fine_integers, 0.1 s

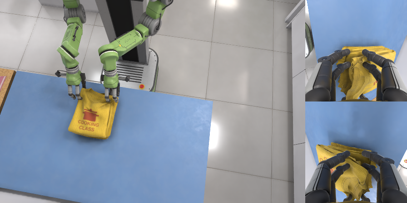R 470 -115 884, 49 4 -87, -87 -6 -49, 27, tips 18 -22 147, 18 22 146, -18 22 146, -18 -24 146. L 457 64 884, 49 4 -87, 87 7 49, 28, tips 18 22 147, 18 -22 146, -18 -21 146, -18 25 146. Base. Camera 798 328 2000, -30 -5 -95, -15 99 -1
47010,-11515,88419,-19943,18516,-4866,2743,1839,-2172,14679,1842,2171,14612,-1842,2194,14576,-1842,-2442,14601,45742,6428,88373,18641,20125,5317,2800,1845,2168,14665,1842,-2232,14627,-1842,-2100,14577,-1842,2535,14624,0,0,0

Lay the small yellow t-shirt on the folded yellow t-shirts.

46549,-11502,88362,-20014,18697,-4751,4085,1839,-2885,14631,1842,2854,14613,-1842,3134,14673,-1842,-2972,14696,45256,6425,88249,18823,20134,5137,4159,1845,2892,14680,1842,-2927,14673,-1842,-3243,14652,-1842,2965,14670,-1,0,2
